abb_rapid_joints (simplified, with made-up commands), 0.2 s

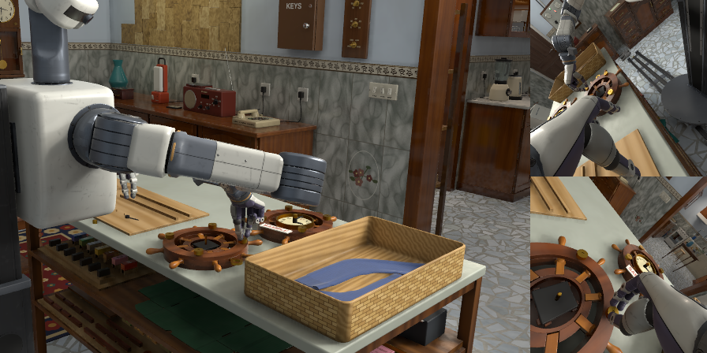R joints 76 43 -98 115 38 -56 62, 513 -80 63, 4 0 -100, 89 46 4, 8, tips 17 34 124, 24 58 126, 6 58 125, -10 41 66, -21 39 59. L joints 103 85 -115 123 118 -59 -65, 356 281 132, 0 0 -100, 0 100 0, 96, tips 15 12 123, 24 -101 126, 6 -106 126, -10 -40 66, -22 -39 60. Torso joints 705. Base. Camera -483 -1149 599, 69 68 -25, 71 -70 3
T_ROB_R: MoveAbsJ [76.0,42.5,-98.0,115.4,38.4,-56.4,61.6], v10, fine, tool0;
T_ROB_R: g_MoveTo 8.4;
T_ROB_R: Set_thumb [16.9,34.4,124.5];
T_ROB_R: Set_index [24.1,57.8,125.6];
T_ROB_R: Set_middle [6.3,57.8,124.9];
T_ROB_R: Set_ring [-9.9,40.5,66.0];
T_ROB_R: Set_little [-21.4,38.8,59.5];
T_ROB_L: MoveAbsJ [103.0,85.5,-115.1,123.1,117.8,-59.4,-64.7], v10, fine, tool0;
T_ROB_L: g_MoveTo 96.0;
T_ROB_L: Set_thumb [15.2,12.1,123.0];
T_ROB_L: Set_index [23.7,-101.3,125.7];
T_ROB_L: Set_middle [6.3,-106.0,125.6];
T_ROB_L: Set_ring [-9.9,-40.3,65.9];
T_ROB_L: Set_little [-21.6,-38.6,59.6];
Set_torso [705.5];
Set_base [0.0,0.0,0.0];

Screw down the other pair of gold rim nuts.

T_ROB_R: MoveAbsJ [74.2,42.1,-99.0,113.5,38.1,-55.2,61.8], v80, fine, tool0;
T_ROB_R: g_MoveTo 10.9;
T_ROB_R: Set_thumb [27.0,37.2,123.9];
T_ROB_R: Set_index [23.5,57.9,125.6];
T_ROB_R: Set_middle [6.5,67.6,131.0];
T_ROB_R: Set_ring [-10.0,40.6,65.7];
T_ROB_R: Set_little [-21.2,38.8,59.5];
T_ROB_L: MoveAbsJ [103.0,84.7,-115.1,122.4,118.2,-59.4,-64.6], v20, fine, tool0;
T_ROB_L: Set_thumb [14.7,12.2,123.3];
T_ROB_L: Set_index [24.0,-105.4,123.7];
T_ROB_L: Set_middle [6.3,-106.2,125.6];
T_ROB_L: Set_ring [-10.0,-40.3,65.7];
T_ROB_L: Set_little [-21.3,-38.6,59.6];
Set_torso [704.0];
